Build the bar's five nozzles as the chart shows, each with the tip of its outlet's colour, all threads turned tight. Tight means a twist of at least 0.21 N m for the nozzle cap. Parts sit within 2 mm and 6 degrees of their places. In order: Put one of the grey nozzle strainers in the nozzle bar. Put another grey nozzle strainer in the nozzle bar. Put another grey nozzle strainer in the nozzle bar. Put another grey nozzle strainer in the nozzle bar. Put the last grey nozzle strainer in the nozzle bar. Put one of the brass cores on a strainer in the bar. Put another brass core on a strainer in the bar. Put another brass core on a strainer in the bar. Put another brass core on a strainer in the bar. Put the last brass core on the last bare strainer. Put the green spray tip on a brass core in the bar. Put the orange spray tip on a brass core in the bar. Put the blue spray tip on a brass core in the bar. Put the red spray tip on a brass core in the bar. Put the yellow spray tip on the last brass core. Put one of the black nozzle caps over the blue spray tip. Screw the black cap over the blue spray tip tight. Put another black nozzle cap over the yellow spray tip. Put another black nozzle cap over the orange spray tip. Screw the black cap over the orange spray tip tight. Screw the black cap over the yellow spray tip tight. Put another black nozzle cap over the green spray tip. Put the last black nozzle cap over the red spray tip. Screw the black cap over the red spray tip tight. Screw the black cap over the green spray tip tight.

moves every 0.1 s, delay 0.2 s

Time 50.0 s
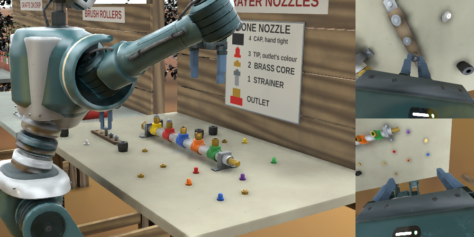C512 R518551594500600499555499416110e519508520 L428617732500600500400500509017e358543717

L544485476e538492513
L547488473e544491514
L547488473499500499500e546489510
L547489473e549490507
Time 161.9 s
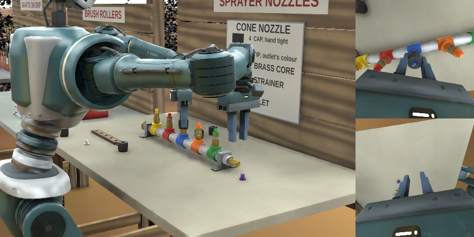C512 R538588577500600500423500437028e518535505 L502605692500600500502500400032e433532714

L500500500500555499500
L500500500500555499500
L500500500500555499500
L500500500500555499500
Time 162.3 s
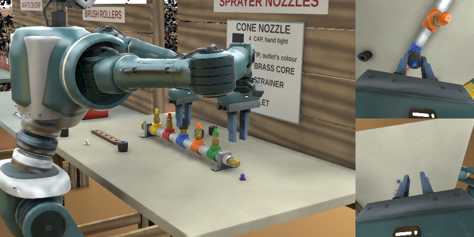C512 R538588577500600500423500437028e518535505 L502605692500600500428500431032e433533715

L500500500501556499500e500500500
L500501500501556499500
L500501500500555499500
L500500500500555499500
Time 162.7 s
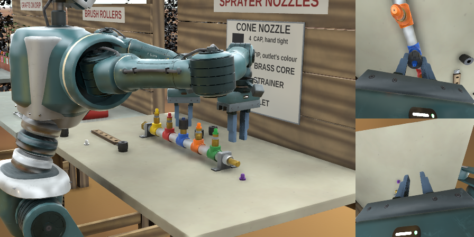C512 R538588577499600500423500437028e518535505 L502605692499600500400499506032e433534715

L500500500500555499500
L500500500500555499500e498500501
Re500496501 L500500500500555499500
L500500500500555499500
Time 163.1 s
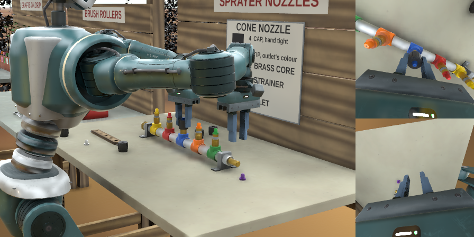C512 R538588577500600500423500437028e518535505 L502605692499600500436499577032e433536715

L500500500500551499500
L500500500500533499500
hold
hold
